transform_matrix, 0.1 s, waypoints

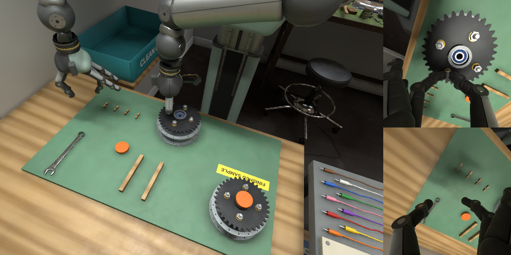R 466 -390 145, -1 0 -100, -64 77 0, 58, tips 0 -39 145, 23 103 129, 0 37 146, -23 101 131. L 381 -136 102, -1 -1 -100, 92 40 -1, 1, tips 0 12 144, 23 -89 140, 0 -8 144, -23 -88 140. Base. Camera 869 65 626, -64 -15 -76, -34 94 10
right matrix: -0.767 -0.642 -0.006 0.466 -0.642 0.767 0.001 -0.390 0.004 0.004 -1.000 0.145; gripper: 0.058; thumb: 0.000 -0.039 0.145; index: 0.023 0.103 0.129; middle: 0.000 0.037 0.146; ring: -0.023 0.101 0.131
left matrix: -0.402 0.916 -0.007 0.381 0.916 0.402 -0.006 -0.136 -0.002 -0.009 -1.000 0.102; gripper: 0.001; thumb: 0.000 0.012 0.144; index: 0.023 -0.089 0.140; middle: 0.000 -0.008 0.144; ring: -0.023 -0.088 0.140
base: 0.000 0.000 0.000

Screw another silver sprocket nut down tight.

right matrix: -0.775 -0.632 -0.005 0.466 -0.631 0.775 -0.003 -0.390 0.006 0.000 -1.000 0.145; thumb: 0.000 -0.038 0.145; index: 0.023 0.104 0.129; ring: -0.023 0.103 0.129
left matrix: 0.149 0.989 -0.003 0.381 0.989 -0.149 0.003 -0.135 0.003 -0.004 -1.000 0.096; gripper: 0.000; thumb: 0.000 -0.009 0.132; index: 0.023 -0.084 0.143; middle: 0.000 0.022 0.126; ring: -0.023 -0.085 0.142
